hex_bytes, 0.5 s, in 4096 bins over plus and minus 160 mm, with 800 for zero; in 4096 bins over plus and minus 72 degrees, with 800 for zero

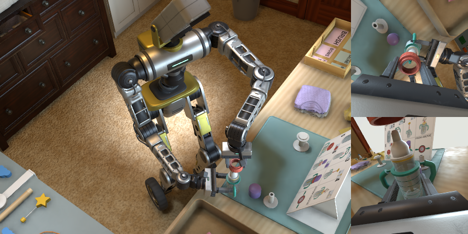R 109 1562 968, 99 16 -2, -2 -1 -100, 55. L 120 1430 973, 0 100 1, -100 0 6, 54. Base. Camera 2360, -6 75 65, 100 8 0

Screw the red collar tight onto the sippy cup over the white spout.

8008008008008008009728378599E87FF804814907800800800
